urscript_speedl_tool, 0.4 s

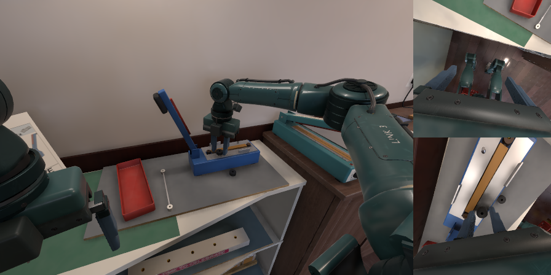R 46 352 518, -1 100 2, 87 2 -50, 32. L -183 249 113, 0 100 0, 87 0 49, 110. Base. Camera 451, 0 51 86, 100 0 0

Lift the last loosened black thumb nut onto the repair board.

speedl(in_tool([0.000, 0.000, -0.001, -0.01, -0.01, 2.23]), a=5) # right
rq_move(181) # right
speedl(in_tool([0.000, 0.000, 0.000, 0.00, 0.00, 0.00]), a=5) # left
rq_move(0) # left
set_base([0.000, 0.000, 0.000])
